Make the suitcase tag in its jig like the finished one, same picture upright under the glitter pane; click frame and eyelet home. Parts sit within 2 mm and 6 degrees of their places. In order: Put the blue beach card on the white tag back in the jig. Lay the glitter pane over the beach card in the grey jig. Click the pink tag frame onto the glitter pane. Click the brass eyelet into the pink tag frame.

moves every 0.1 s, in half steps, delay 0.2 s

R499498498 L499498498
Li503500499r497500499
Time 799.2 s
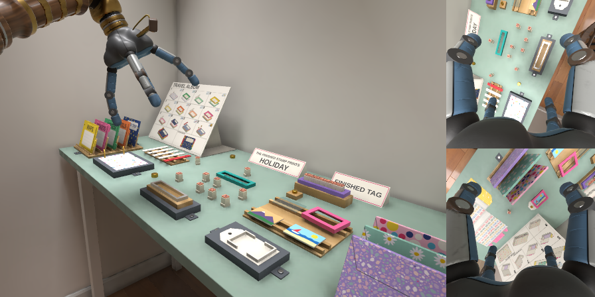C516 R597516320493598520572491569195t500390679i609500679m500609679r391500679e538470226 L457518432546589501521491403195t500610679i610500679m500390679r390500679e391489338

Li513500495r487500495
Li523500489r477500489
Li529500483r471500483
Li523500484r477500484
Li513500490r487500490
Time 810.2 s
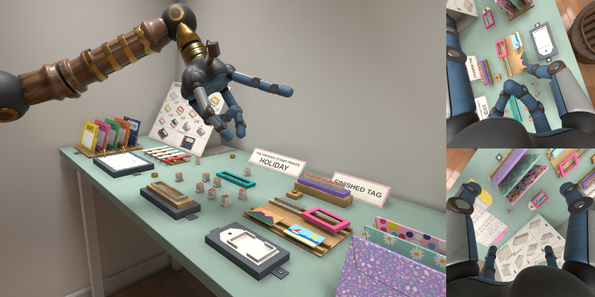C516 R597516320493598520572491569195t500390679i609500679m500609679r391500679e567502224 L511535400546581464448492415041t500530679i644500660m500470679r524500630e387517398

L565576460500530484500
L556584462499524485500
L545586465500516490500
L529570474501508494500e527516482
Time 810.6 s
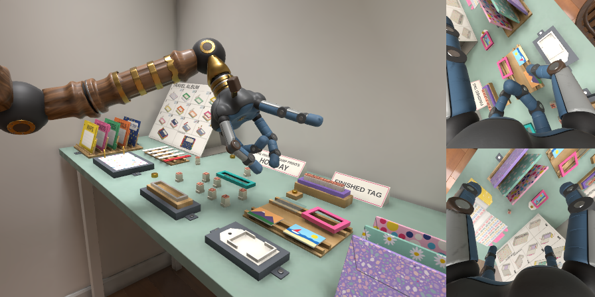C516 R597517320493598520572491569195t500390679i609500679m500609679r391500679e567502224 L526550390545575452429497429041t500530679i644500660m500470679r524500630e398522393

L514546485e514508491
L503522495500500498500
hold
hold
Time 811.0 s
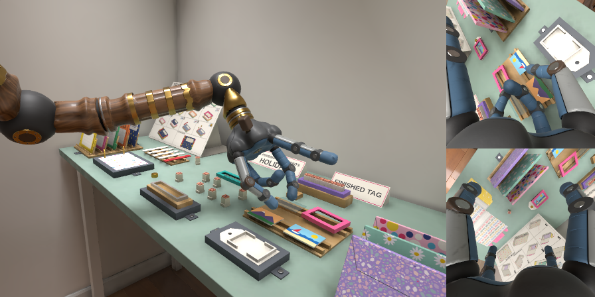C516 R597517320493598520572491569195t500390679i609500679m500609679r391500679e567502224 L532564386545574449425500434041t500530679i644500660m500470679r524500630e401525390

hold
L504500493
L509502486
L515506479
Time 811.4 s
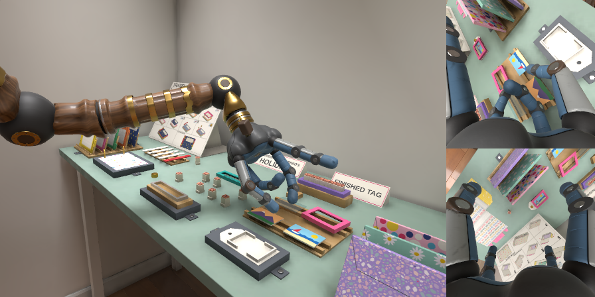C516 R597516320493598520572491569195t500390679i609500679m500609679r391500679e567502224 L532564385545574450425500434041t500530679i644500660m500470679r524500630e401525390

L520510476500498500500
L520516474
L520520476
L518524477
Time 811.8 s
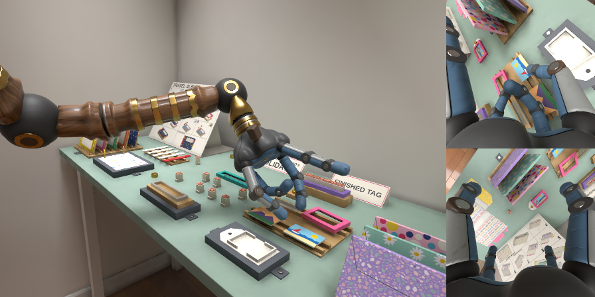C516 R597517320493598520572491569195t500390679i609500679m500609679r391500679e567502224 L537567380545574450426500433041t500530679i644500660m500470679r524500630e405526388

L515526481
L509522486
L504516493
L499508498
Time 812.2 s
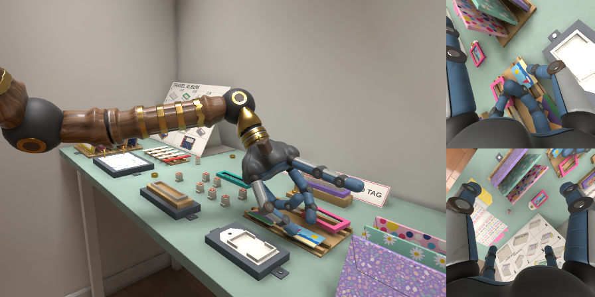C516 R597517320493598520572491569195t500390679i609500679m500609679r391500679e567502224 L541572376545574450426500433041t500530679i644500660m500470679r524500630e408528386

hold
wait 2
Lt500494500m500504500
hold
Lt500493499m500504500
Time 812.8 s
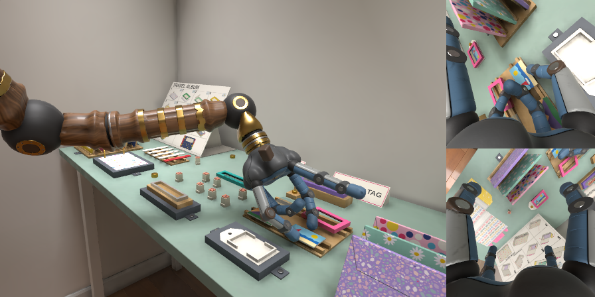C516 R597517320493598520572491569195t500390679i609500679m500609679r391500679e567502224 L541574376545574450426500433040t500530679i644500659m500470679r524500630e408528385

Lm500504500
Lt500498500m500504500
Lm500504500
Lm500504500
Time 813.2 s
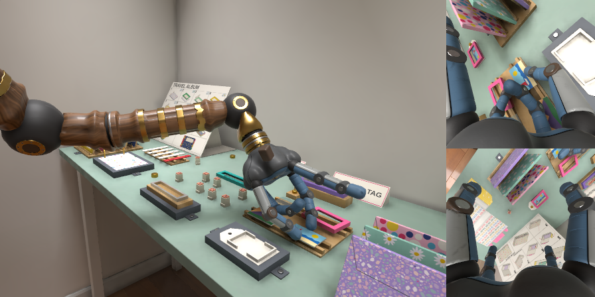C516 R597517320493598520572491569195t500390679i609500679m500609679r391500679e567502224 L541574376545574450426500433027t500522679i644500659m500475679r524500630e408528385

Lm500504500
Lm500504500
hold
Lt500499499m499504500
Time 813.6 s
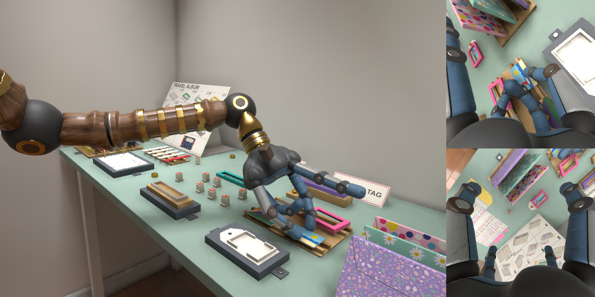C516 R597517320493598520572491569195t500390679i609500679m500609679r391500679e567502224 L541574376545574450426500433025t500523679i644500659m500478680r524500630e408528385

hold
L498498500t500498498m498505498
L495488497t500497498m497508496
L489476495e495492511
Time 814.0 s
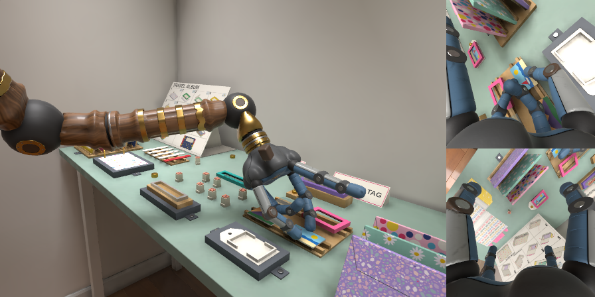C516 R597517320493598520572491569195t500390679i609500679m500609679r391500679e567502224 L541573376545574450426500433024t500523679i644500659m501479681r524500630e408528385

L466462488501500502500
L441454478
L425464470499500504500t500497500m504504497
L416480466499500504500t500495500m506506497e442524476
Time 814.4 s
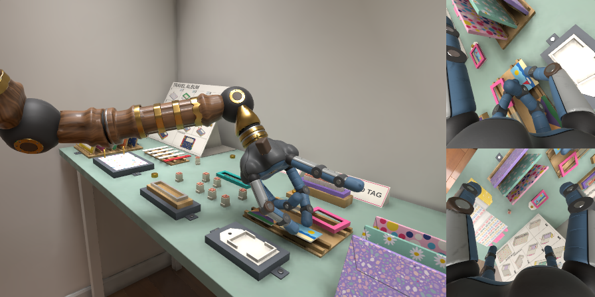C516 R597517320493598520572492569195t500390679i609500679m500609679r391500679e567502224 L534566373545575451426500433024t500524679i644500659m498480680r524500630e401529385

L416498464501500504500t500493499m506507496e441526470
L423514468501502506500t500492498m503508496
L448522477499502506500t500491496m499508496
L474522490t500491494m495509496
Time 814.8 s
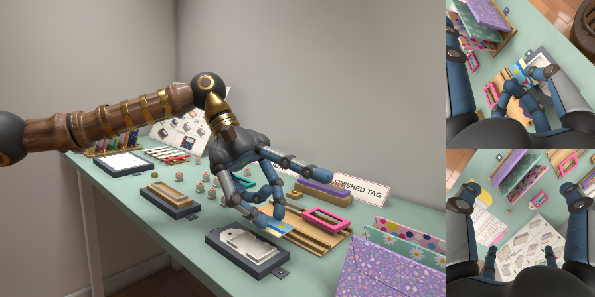C516 R596516320493598520572491569195t500390679i609500679m500609679r391500679e567502224 L517565366543576452427499432024t500523681i644500659m504480680r524500630e387536378

L489514495499502504500
hold
L498500500
hold
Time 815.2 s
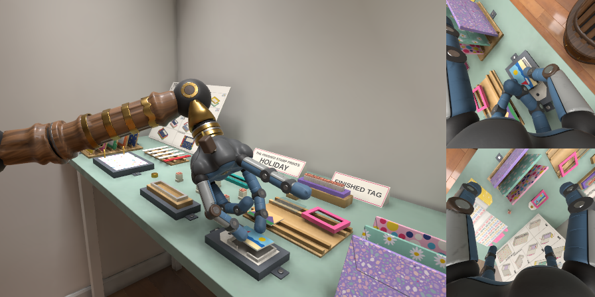C516 R597517320493598520572491569195t500390679i609500679m500609679r391500679e567502224 L513568365541577451426497433024t500521678i644500659m500477681r524500630e385538376

hold
hold
L497504497506496501500
L495510495512492503500
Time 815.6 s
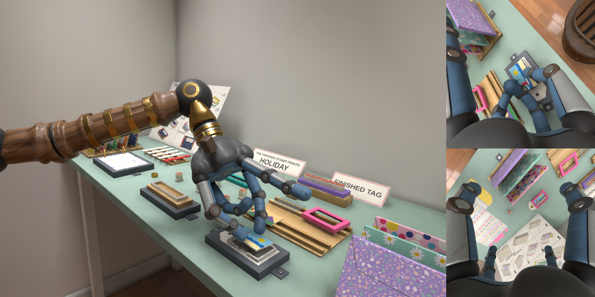C516 R597516320493598520572491569195t500390679i609500679m500609679r391500679e567502224 L513569365541577452426497432024t500521678i644500659m499477682r524500630e385538376

L495508495
L497504497
L499502498
L501502496500500498500
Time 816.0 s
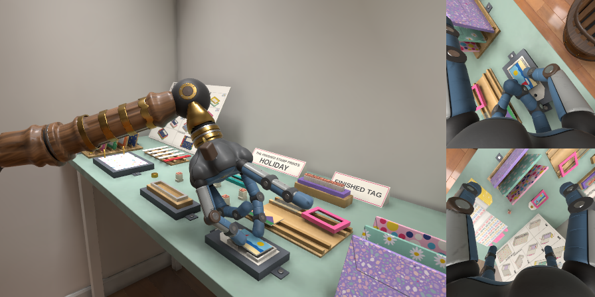C516 R597516320493598520572491569195t500390679i609500679m500609679r391500679e567502224 L513571365541580457429499430024t500521678i644500659m499477682r524500630e384539374

L500502498497500495500
L496502499494500492500
L497502503495500495500
L499502504499500498500
